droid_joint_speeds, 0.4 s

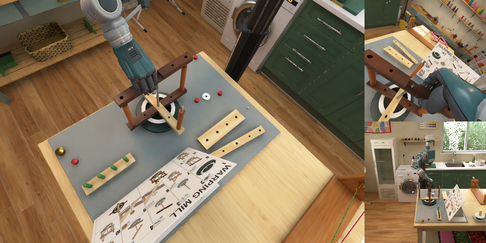R joints 83 61 -90 37 129 -77 -78, 574 -516 263, -4 3 -100, 67 75 -1, 27, tips 15 26 124, 21 67 125, 4 68 125, -12 68 121, -28 65 110. Torso joints 898. Base. Camera 909 -408 726, -42 3 -91, -10 99 9

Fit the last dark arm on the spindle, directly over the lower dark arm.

[-0.04, 0.02, 0.01, 0.07, -0.01, 0.08, 0.02, 0.87, 0.000, 0.000, 0.000, 0.000, 0.000, 0.000, 0.000, 0.000, 0.000, 0.000, 0.000, 0.000, 0.000, 0.000, 0.000, 0.000, 0.000, 0.000, 0.000]
